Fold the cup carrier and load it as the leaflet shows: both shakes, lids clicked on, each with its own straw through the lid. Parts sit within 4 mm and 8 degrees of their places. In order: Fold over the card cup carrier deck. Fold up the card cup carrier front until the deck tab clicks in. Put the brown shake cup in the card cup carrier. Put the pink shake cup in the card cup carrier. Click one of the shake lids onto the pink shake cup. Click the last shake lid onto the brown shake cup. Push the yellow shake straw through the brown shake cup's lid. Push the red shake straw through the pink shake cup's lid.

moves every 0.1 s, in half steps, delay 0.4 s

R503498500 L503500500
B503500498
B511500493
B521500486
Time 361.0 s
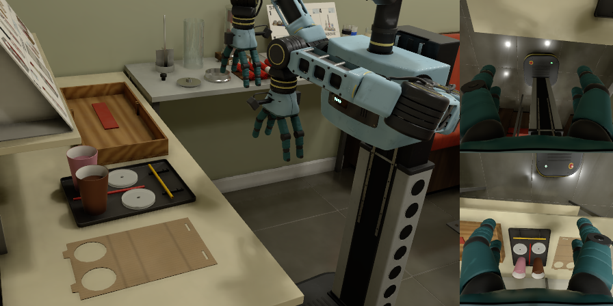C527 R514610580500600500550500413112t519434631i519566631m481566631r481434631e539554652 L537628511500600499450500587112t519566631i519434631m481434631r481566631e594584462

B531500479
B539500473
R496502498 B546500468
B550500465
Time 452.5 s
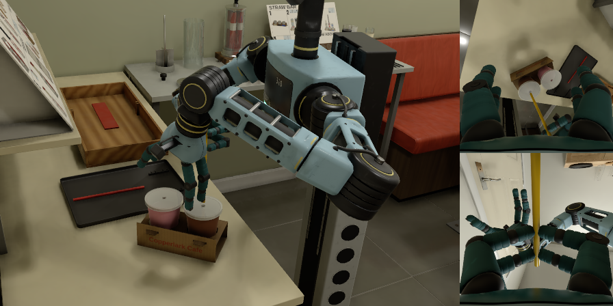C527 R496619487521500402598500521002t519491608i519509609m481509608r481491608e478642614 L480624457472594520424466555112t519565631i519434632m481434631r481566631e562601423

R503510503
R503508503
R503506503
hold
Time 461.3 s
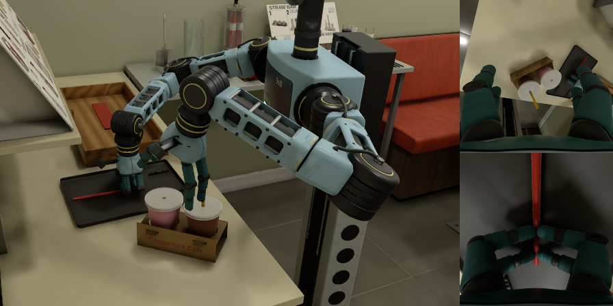C527 R440693549500600500458500591000t519492608i519508608m481508608r481492608e470626619 L480624457472594520424466555112t519565631i519434632m481434631r481566631e562601423

R521476500499534498500
R526488499499540498500
R528494500500544500500
R528496500500544500500
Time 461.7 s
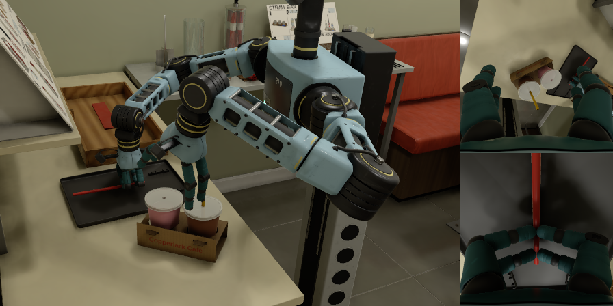C527 R440688549500600500460500592000t519492608i519508608m481508608r481492608e470624620 L480624457472594520424466555112t519565631i519434632m481434631r481566631e562601423

R530498498500546500500
R530498498500546500500
R528496500500546500500
R528496500499544498500
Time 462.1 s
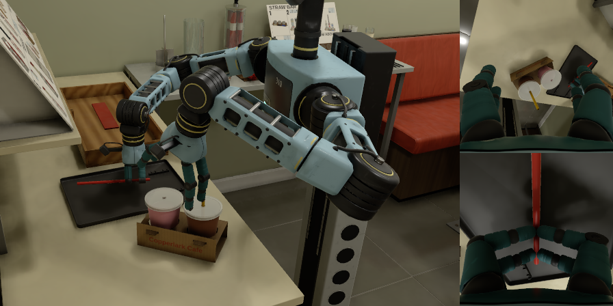C527 R444685549500600500479500598000t519492608i519508608m481508608r481492608e470624621 L480624457472594520424466555112t519565631i519434632m481434631r481566631e562601423

R528498500499544498500
R530500498502544499500
R530500498502544499500
R530500498500544500500
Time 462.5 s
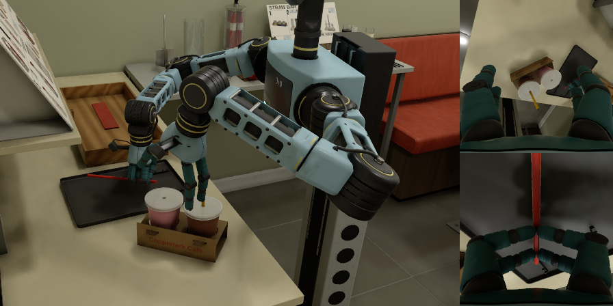C527 R450685548499600500512500599000t519492608i519508608m481508608r481492608e471625622 L480624457472594520424466555112t519565631i519434632m481434631r481566631e562601423

R528502500500544500500
R528502500500546500500
R528502500499546498500
R530502498499544498500
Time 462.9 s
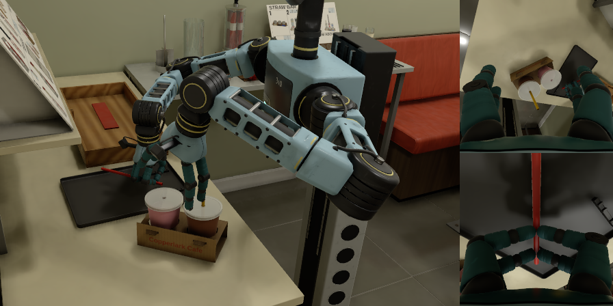C527 R455684548500600500539500592000t519492608i519508608m481508608r481492608e472627623 L480624457472594520424466555112t519565631i519434632m481434631r481566631e562601423

R528502500500544500500
R528504500500544500500
R527504498502544499500
R523510499500538497500
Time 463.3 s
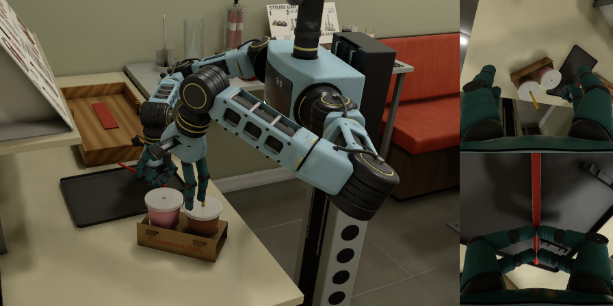C527 R460685547500600500563500577000t519492608i519508608m481508608r481492608e473629623 L480624457472594520424466555112t519565631i519434632m481434631r481566631e562601423

R518518500500526500500
R511526501500514500500
R507526502
R504522502500502500500t500501499i500499499m500499499r500501499
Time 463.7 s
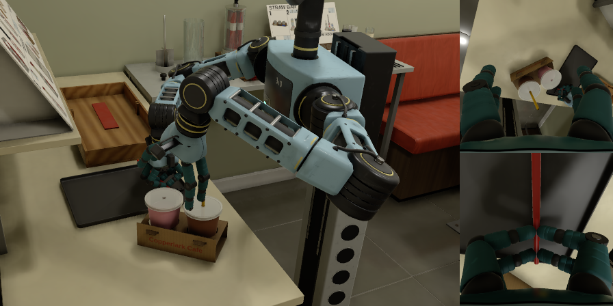C527 R464685547500600500580500560000t519492608i519508608m481508608r481492608e474631623 L480624457472594520424466555112t519565631i519434632m481434631r481566631e562601423

Rt500501500i500501500m500500501r500500499
Rt500498500i500502500m500502500r500498500
Rt500495500i500504500m500504500r500496500
Rt500491500i500508500m500508500r500492501
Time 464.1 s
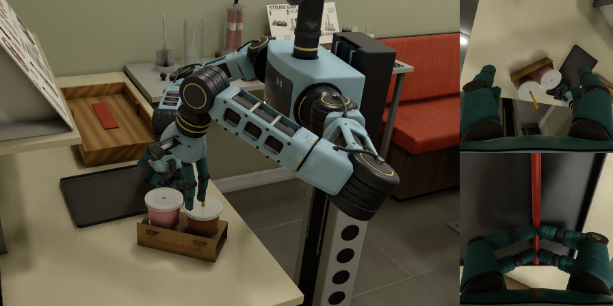C527 R467689547500600500588500547000t519492608i519508608m481508608r481492608e475634623 L480624457472594520424466555112t519565631i519434632m481434631r481566631e562601423

Rt500492500i500507500
Rt500496500
hold
hold
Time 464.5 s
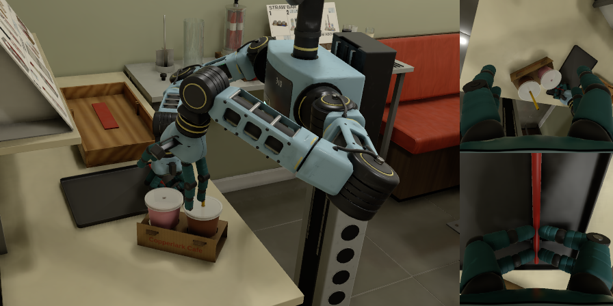C527 R467691547500600500589500546004t519490608i519510608m481510608r481490608e475634623 L480624457472594520424466555112t519565631i519434632m481434631r481566631e562601423

hold
R501502502504500489500
R503504500510500478500
R503504500515500472500
R504504502517500470500i500500501
